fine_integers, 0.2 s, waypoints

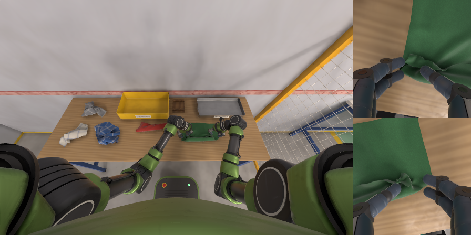R 466 -293 60, 7 -2 -100, -19 -98 1, 35, tips 0 -26 145, 12 25 146, -12 25 147. L 462 -61 48, 0 1 -100, 14 -99 -1, 24, tips 0 21 145, 12 -20 147, -12 -20 146. Base. Head 0 58. Camera 102 -1 881, 53 0 -85, 0 -100 0
46559,-29294,5971,31090,-3020,1184,3461,0,-2638,14548,1151,2535,14646,-1151,2532,14663,46193,-6117,4761,-31196,-2245,-11,2387,0,2138,14537,1151,-1962,14656,-1152,-1956,14620,0,0,0,-8,10136

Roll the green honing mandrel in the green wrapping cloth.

46236,-28459,6597,31163,-2493,2399,4301,0,-3238,14548,1152,3136,14646,-1151,3132,14663,46305,-5614,5795,-31460,-2265,-241,2406,0,2157,14517,1151,-1932,14648,-1152,-1977,14615,5,2,0,-15,10134
